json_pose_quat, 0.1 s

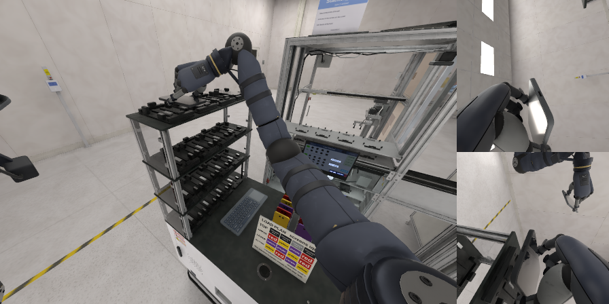R 647 -154 709, 73 27 -63, -34 94 0, 46, tips 14 6 124, 16 90 125, 6 45 62, -10 43 55, -22 42 51. L 557 240 777, 64 75 -18, -73 52 -43, 48, tips 15 -4 125, 15 -88 126, 6 -45 63, -10 -43 56, -22 -42 51. Base. Head -29 32. Camera 130 -42 822, 75 -41 -52, -48 -88 0
{"right": {"position": [0.647, -0.154, 0.709], "rotation": [0.423, -0.154, 0.890, 0.076], "gripper": 0.046, "thumb": [0.014, 0.006, 0.124], "index": [0.016, 0.090, 0.125], "middle": [0.006, 0.045, 0.062], "ring": [-0.010, 0.043, 0.055], "little": [-0.022, 0.042, 0.051]}, "left": {"position": [0.557, 0.240, 0.777], "rotation": [0.628, -0.470, 0.607, 0.129], "gripper": 0.048, "thumb": [0.015, -0.004, 0.125], "index": [0.015, -0.088, 0.126], "middle": [0.006, -0.045, 0.063], "ring": [-0.010, -0.043, 0.056], "little": [-0.022, -0.042, 0.051]}, "base": [0.000, 0.000, 0.000], "head": [-0.499, 0.550]}

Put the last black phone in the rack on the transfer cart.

{"right": {"position": [0.686, -0.137, 0.704], "rotation": [0.428, -0.150, 0.888, 0.076], "gripper": 0.031, "thumb": [0.016, 0.032, 0.121], "index": [0.017, 0.064, 0.123], "little": [-0.021, 0.042, 0.051]}, "left": {"position": [0.556, 0.239, 0.778], "gripper": 0.033, "thumb": [0.015, -0.030, 0.123], "index": [0.016, -0.065, 0.124], "middle": [0.007, -0.044, 0.063], "ring": [-0.011, -0.043, 0.056], "little": [-0.021, -0.041, 0.051]}}
